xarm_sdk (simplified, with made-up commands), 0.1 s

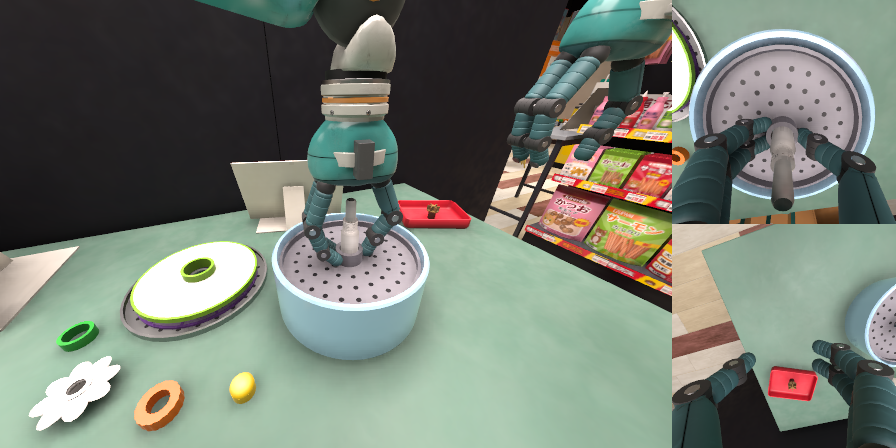R 418 -331 195, 0 0 -100, 0 100 0, 62, tips 0 -40 146, 12 39 147, -12 39 147. L 416 -77 86, 0 -1 -100, 0 -100 1, 25, tips 0 21 145, 12 -21 146, -12 -20 146. Base. Head -11 30. Camera 196 -17 251, 85 -16 -50, -19 -98 0
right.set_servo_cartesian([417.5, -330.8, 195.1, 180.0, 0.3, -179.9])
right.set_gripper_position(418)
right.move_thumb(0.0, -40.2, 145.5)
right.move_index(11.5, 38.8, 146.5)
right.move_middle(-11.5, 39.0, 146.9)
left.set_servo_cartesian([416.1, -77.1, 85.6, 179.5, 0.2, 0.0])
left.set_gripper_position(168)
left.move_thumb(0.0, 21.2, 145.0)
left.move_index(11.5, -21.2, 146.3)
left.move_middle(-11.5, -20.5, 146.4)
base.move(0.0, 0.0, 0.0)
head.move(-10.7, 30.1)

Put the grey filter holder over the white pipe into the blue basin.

right.set_servo_cartesian([417.5, -330.9, 195.1, 180.0, 0.3, -179.9])
right.set_gripper_position(424)
right.move_thumb(0.0, -40.4, 145.5)
right.move_index(11.5, 39.1, 146.6)
right.move_middle(-11.5, 39.8, 146.9)
left.set_servo_cartesian([416.0, -77.1, 84.4, 179.4, 0.2, 0.1])
left.set_gripper_position(172)
left.move_thumb(0.0, 22.4, 145.1)
left.move_index(11.5, -22.2, 146.3)
left.move_middle(-11.5, -21.6, 146.4)
base.move(0.0, -0.2, 0.0)
head.move(-10.5, 30.0)
